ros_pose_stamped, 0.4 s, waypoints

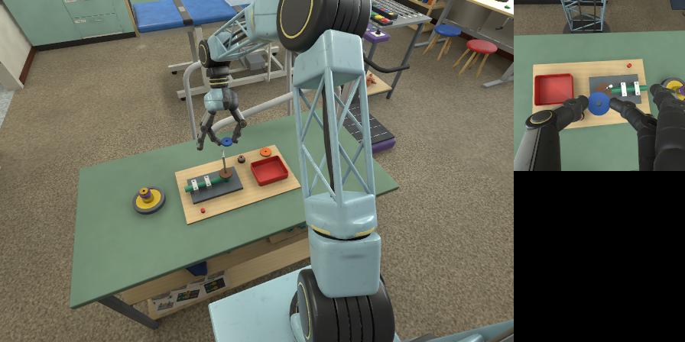R 678 51 1010, -45 8 -89, 10 99 4, 34, tips 0 -31 175, 30 95 176, 0 27 177, -30 95 176. Base. Head -20 50. Camera 12 177 1629, 60 -22 -77, -34 -94 0
pose: {position: {x: 0.6781, y: 0.0506, z: 1.0100}, orientation: {x: -0.045, y: -0.971, z: -0.029, w: 0.232}}
gripper: {position: 0.0339}
thumb: {thumb_x: 0.0000, thumb_y: -0.0307, thumb_z: 0.1754}
index: {index_x: 0.0303, index_y: 0.0952, index_z: 0.1764}
middle: {middle_x: 0.0000, middle_y: 0.0266, middle_z: 0.1775}
ring: {ring_x: -0.0303, ring_y: 0.0949, ring_z: 0.1763}
base: {forward: 0.0000, left: 0.0000, turn_left: 0.000}
head: {pan: -0.349, tilt: 0.874}

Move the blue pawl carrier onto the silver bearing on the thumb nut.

pose: {position: {x: 0.7166, y: 0.0218, z: 0.9459}, orientation: {x: 0.023, y: -0.973, z: -0.010, w: 0.231}}
gripper: {position: 0.0192}
thumb: {thumb_x: 0.0000, thumb_y: -0.0223, thumb_z: 0.1732}
index: {index_x: 0.0303, index_y: 0.0955, index_z: 0.1764}
middle: {middle_x: 0.0000, middle_y: 0.0133, middle_z: 0.1732}
ring: {ring_x: -0.0303, ring_y: 0.0944, ring_z: 0.1764}
base: {forward: 0.0001, left: 0.0000, turn_left: 0.000}
head: {pan: -0.348, tilt: 0.874}
